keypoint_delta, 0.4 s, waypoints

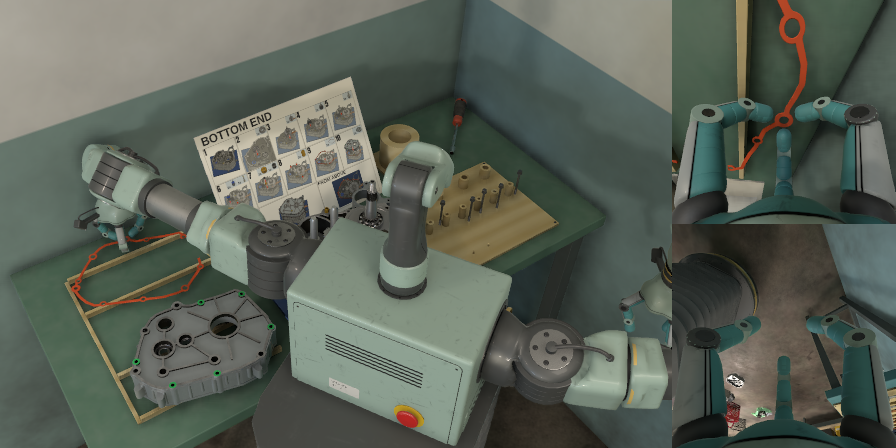R 575 1107 839, 0 100 0, 86 0 -51, 60, tips 0 -38 147, 32 19 147, -33 19 146. L -491 1290 1249, 0 100 0, -97 0 26, 28, tips 0 22 132, 18 -11 133, -19 -11 133. Base. Camera 1295, 0 70 71, 100 0 0

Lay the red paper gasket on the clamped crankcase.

R500500500504500497496500502t500501500i500500500m500500500 L501501501504500498495500500t500500500i500500500m500500500
